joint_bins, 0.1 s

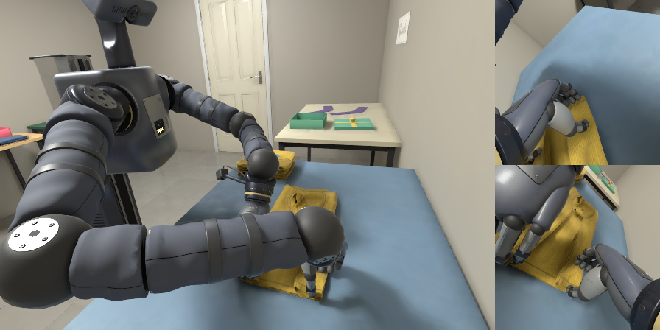R joints 45 65 -53 88 106 -63 -62, 507 -338 18, 1 1 -100, 34 94 2, 46, tips 15 16 125, 20 77 126, 4 77 125, -13 78 121, -27 80 109. L joints 67 -16 -89 65 88 -55 -36, 366 -289 18, 0 -3 -100, 35 94 -3, 45, tips 15 -17 124, 21 -77 125, 4 -77 125, -13 -78 122, -28 -80 109. Torso joints 630. Base. Camera 422 -719 432, -7 92 -38, 100 4 -8

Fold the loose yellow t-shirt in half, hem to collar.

128 128 128 128 128 128 128 104 128 132 127 128 125 128 128 126 127 128 125 128 128 125 128 128 129 128 129 128 128 128 105 128 124 128 128 131 128 128 130 127 128 131 128 128 130 128 128 128 128 128
